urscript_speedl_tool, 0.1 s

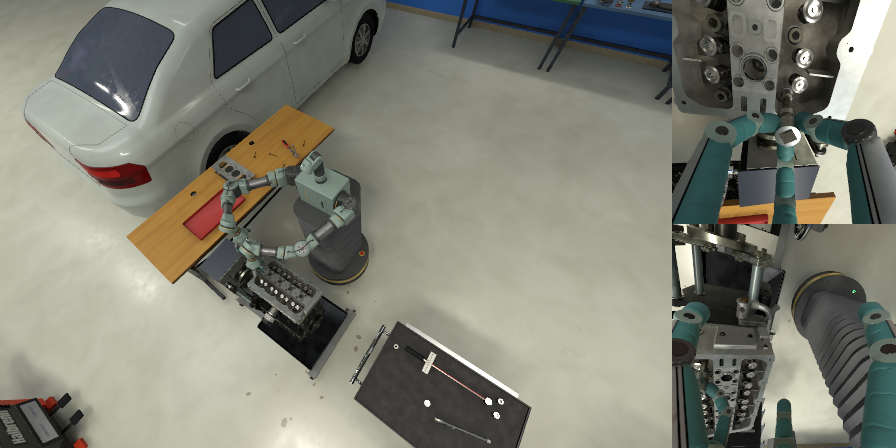R -655 1482 743, 14 99 5, 75 -14 64, 142, tips 0 -82 146, 71 41 147, -71 41 147. L -594 1536 578, -9 98 -16, 4 -15 -99, 16, tips 0 19 145, 13 -6 144, -13 -6 144. Base. Camera 2515, -7 87 49, 100 9 0

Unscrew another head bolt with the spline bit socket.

speedl(in_tool([0.000, 0.000, 0.000, 0.00, 0.00, 0.00]), a=5) # right
rq_move(0) # right
set_thumb([0.000, 0.000, 0.000]) # right
set_index([0.000, 0.000, 0.000]) # right
set_middle([0.000, 0.000, 0.000]) # right
speedl(in_tool([-0.008, 0.010, -0.003, 0.00, 0.00, -0.30]), a=5) # left
rq_move(217) # left
set_thumb([0.000, 0.000, 0.000]) # left
set_index([0.000, 0.000, 0.000]) # left
set_middle([0.000, 0.000, 0.000]) # left
set_base([0.000, 0.000, 0.00])
